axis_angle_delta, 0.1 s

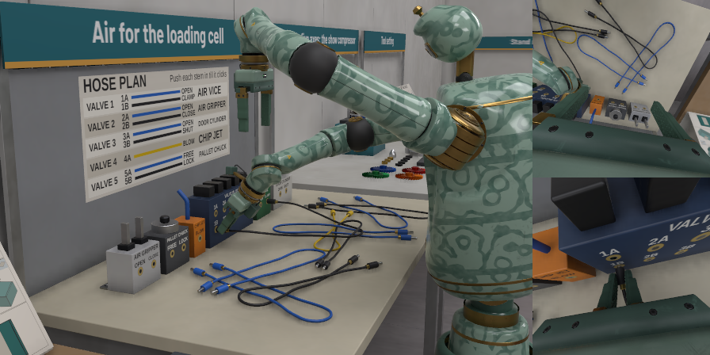R 688 41 53, 60 0 -80, -1 -100 -1, 14. L 515 217 362, 0 0 -100, 0 100 0, 110. Base. Camera -88 1547 532, 39 -90 -20, -92 -40 0

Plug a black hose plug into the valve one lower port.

right position: 1.3 -0.1 -0.1; rotation: 0.01 -0.98 0.18 1.1; gripper: 0.7
left position: 0.2 0.0 -0.1; rotation: -0.24 0.97 0.02 0.1
